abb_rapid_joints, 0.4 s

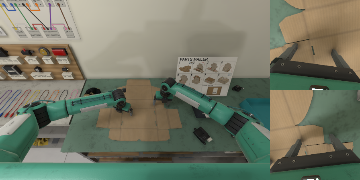R joints 45 32 -64 85 56 -83 46, 595 -190 21, 0 5 -100, -2 -100 -5, 89. L joints 52 28 -84 95 50 -75 47, 536 80 16, 13 -5 -99, -38 -93 0, 108. Torso joints 711. Base. Head 0 50. Camera 128 -1 738, 64 0 -77, 0 -100 0
T_ROB_R: MoveAbsJ [45.3,32.4,-64.1,84.6,55.7,-82.9,45.8], vmax, fine, tool0;
T_ROB_R: g_MoveTo 89.5;
T_ROB_L: MoveAbsJ [52.2,28.5,-84.0,95.4,49.7,-75.4,46.9], vmax, fine, tool0;
T_ROB_L: g_MoveTo 107.9;
Set_torso [710.8];
Set_base [0.0,0.0,0.0];
Set_head [0.1,50.0];

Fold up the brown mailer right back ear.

T_ROB_R: MoveAbsJ [45.3,32.0,-64.2,83.7,55.7,-82.6,45.4], vmax, fine, tool0;
T_ROB_L: MoveAbsJ [51.2,27.8,-85.3,93.6,48.2,-74.9,46.9], vmax, fine, tool0;
T_ROB_L: g_MoveTo 107.5;
Set_torso [709.2];
Set_base [0.0,0.1,0.0];
